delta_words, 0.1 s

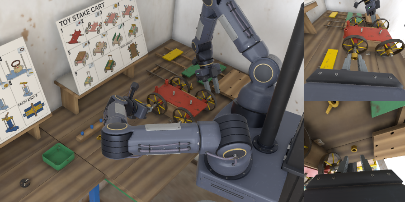R 341 1114 1426, 32 84 -44, 81 0 59, 37. L 43 1087 1268, 53 54 65, 78 0 -63, 19. Base. Camera 1967, 4 64 77, 100 -6 0

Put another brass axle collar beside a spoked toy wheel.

R right 0 tipaway 0 L right 1 tipaway 0 close 19 B500500500
